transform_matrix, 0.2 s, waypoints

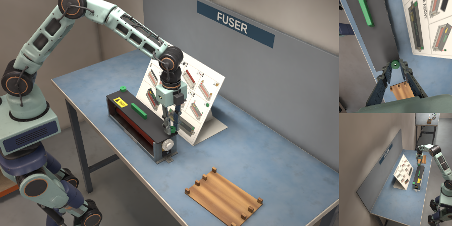R 420 -391 134, -1 -1 -100, 100 0 -1, 26. Base. Camera -202 -1255 1013, 46 65 -61, 81 -59 -2
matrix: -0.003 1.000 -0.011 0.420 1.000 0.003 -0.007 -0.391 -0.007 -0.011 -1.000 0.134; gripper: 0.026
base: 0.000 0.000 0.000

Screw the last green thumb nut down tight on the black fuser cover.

matrix: -0.003 1.000 -0.009 0.422 1.000 0.003 -0.001 -0.395 -0.001 -0.009 -1.000 0.131; gripper: 0.018
